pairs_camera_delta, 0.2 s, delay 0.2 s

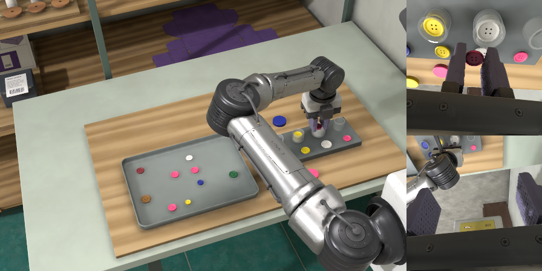R 377 -367 1271, 5 70 71, 95 -26 19, 94. L 321 -34 1466, 5 71 71, 98 -18 12, 22. Base. Camera 1949, -5 -70 -71

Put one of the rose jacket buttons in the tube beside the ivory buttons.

R: position x=+0 y=+0 z=+0 | L: position x=+62 y=-23 z=+30 rotation rx=+0.4 ry=+2.1 rz=+1.8 grip=-22 | base forward=+0 left=+0 turn_left=+0.0
